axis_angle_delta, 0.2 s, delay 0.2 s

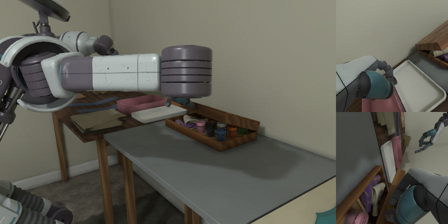R 688 -178 157, 77 -5 -64, 6 100 -1, 1, tips 22 43 152, 25 73 153, 9 56 79. L 645 277 207, 8 -1 -100, -98 17 -8, 0, tips 44 -96 117, 41 -136 150, 8 -50 80. Base. Camera -131 -1148 497, 56 78 -28, 81 -59 -4

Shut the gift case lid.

right position: -0.5 0.0 -1.8; rotation: -0.08 -0.99 -0.15 2.3; gripper: 0.0; thumb: 0.5 2.5 -0.9; index: 0.3 -2.1 -0.9; middle: 0.0 0.0 0.0
left position: 0.1 0.0 -0.1; thumb: 0.0 0.0 0.0; index: 0.0 0.1 0.0; middle: 0.0 0.0 0.0
base: 0.0 0.0 0.0
